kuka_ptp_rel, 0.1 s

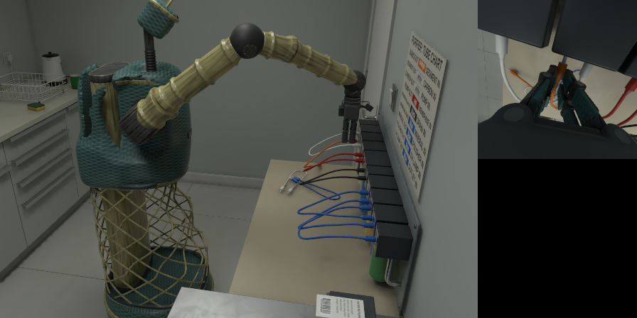R joints 132 4 31 76 -30 -64 35, 868 -18 1049, 1 -1 -100, -4 -100 1, 13. Torso joints 587. Base. Camera 673 -1686 1688, -14 90 -41, 99 15 0

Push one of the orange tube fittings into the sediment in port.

PTP_REL {A1 -0.35, A2 -0.13, A3 -0.01, A4 -0.71, A5 0.05, A6 -0.28, A7 -0.24}
GRIP(0.0)
